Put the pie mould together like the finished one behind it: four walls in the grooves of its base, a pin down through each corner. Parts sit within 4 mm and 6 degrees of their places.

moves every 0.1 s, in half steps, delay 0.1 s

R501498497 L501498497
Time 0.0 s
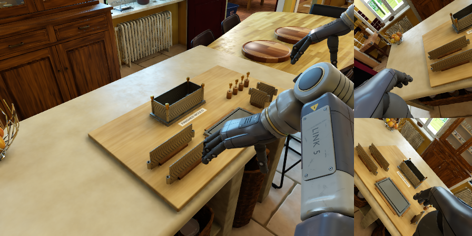C537 R603591443500600500409500541096t515488623i521606624m504606625r487607622l472604602e679595420 L528605352500600500591500459096t515512623i521394624m504394625r487393622l472396602e527570268

B503499498
B511497492
L499500498 B521494483
B531491475
B540488469
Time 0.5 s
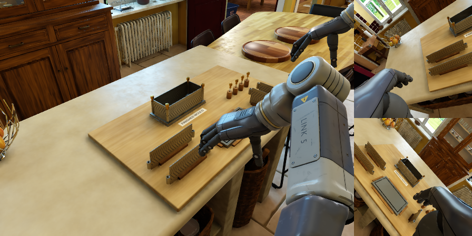C537 R604590447500600500410500544096t515488623i521606624m504606625r487607622l472604602e678594423 L525604359500600500590500456096t515512623i521394624m504394625r487393622l472396602e523570274

B547486465
B550485461
B552484459
B551484460
B548485462
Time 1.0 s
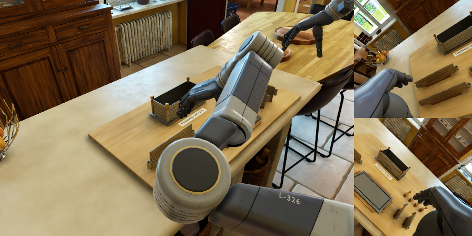C537 R604591471500600500417500557096t515488623i521606624m504606625r487607622l472604602e676595434 L514605395500600500582500443096t515512623i521394624m504394625r487393622l472396602e501570308

B544487465
B538489471
B529492478
R501496491 B518495485
B508498493
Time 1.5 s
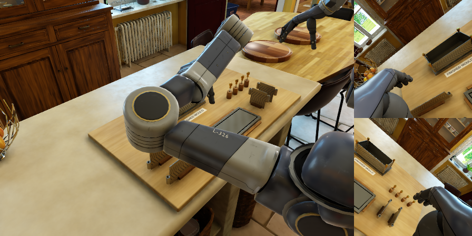C537 R607591489500600499424500565096t515488623i521606624m504606625r487607622l472604602e675595444 L509605424500600499576499435096t515512623i521394624m504394625r487393622l472396602e486570341

hold
hold
hold
hold
hold
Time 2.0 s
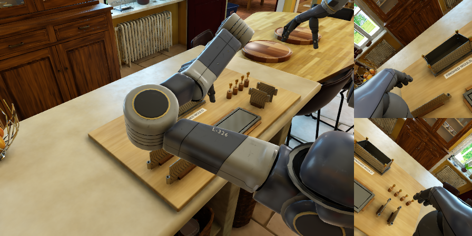C537 R609590488500600500425500566096t515488623i521606624m504606625r487607622l472604602e675595445 L510605424500600500575500434096t515512623i521394624m504394625r487393622l472396602e484570344

hold
hold
hold
hold
R481506485t500502501i500498501m500498500r500498500l500498501 L486500475
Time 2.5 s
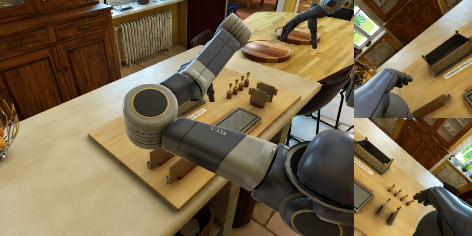C537 R608590489500600500425500566096t515488623i521606624m504606625r487607622l472604602e675595445 L510605424500600500575500434096t515512623i521394624m504394625r487393622l472396602e484570344

R456514474t500510501i500490501m500489500r500489500l500492504 L472500452
R435518460500502500500t500511501i500489501m500488500r500488500l500492504 L459500429
R421522449t500513500i500488500m500488500r500489500e478496522 L449500411e473512408
R415524445500502500500t500512500i500489500m500488500r500488500l501494503 L445500404e477514394
R416526447t500513500i500488500m500488500r500488500l501487503 L445498404e485522394
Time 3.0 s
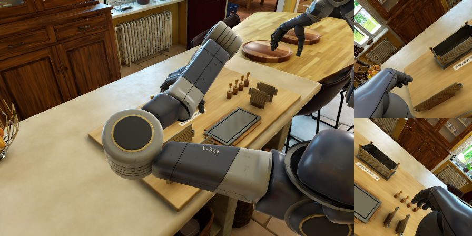C537 R593596480500600500425500567075t515502624i521592625m504593625r488593622l472596606e671595449 L500605408500600500575500434096t515512623i521394624m504394625r487393622l472396602e479573329

R417528449500502500500t500514500i500488500m500488500r500488500l500482502 L445498406e493528391
R415528449t500512500i500489500m500488500r500488500l500486501 L445500406e504528392
R414528447501502502500t500510500i500488500m500488500r500488500l500489500 L445500406e512532391
R414528446501504502500t500509500i500489500m500489500r500489500l500495500 L445498404e521536395
R414526447t500507500i500494500m500495500r500495500l500496500 L445498404e529540399
